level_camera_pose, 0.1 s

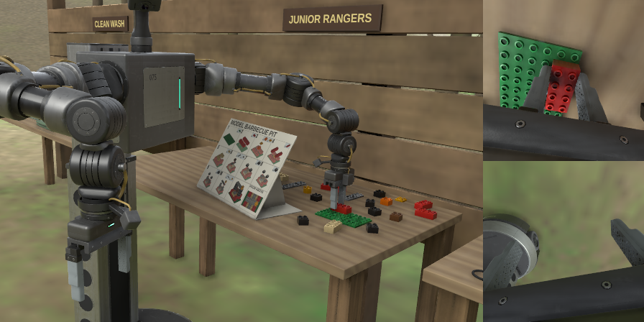R -236 411 789, 0 100 0, -43 0 -90, 110. L 344 512 1563, 1 100 0, 73 0 68, 31. Base. Camera 541, 1 23 97, 100 -3 0
R441603447500600500457500410110 L586628641501600500573500568031 B500500500

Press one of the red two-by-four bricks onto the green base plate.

R442603447500600500457500410110 L586631641499600501573500568000
